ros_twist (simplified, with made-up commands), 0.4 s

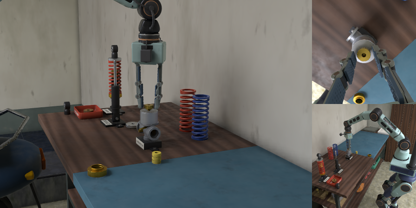R 626 -2 145, 0 1 -100, 84 -54 0, 38. Base. Camera 173 -1177 441, 37 90 -24, 93 -37 1

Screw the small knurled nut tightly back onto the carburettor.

twist: {linear: {x: 0.000, y: 0.000, z: 0.001}, angular: {x: -0.01, y: -0.02, z: 2.10}}
gripper: {position: 0.038}
cmd_vel: {linear: {x: 0.000, y: 0.000}, angular: {z: 0.000}}
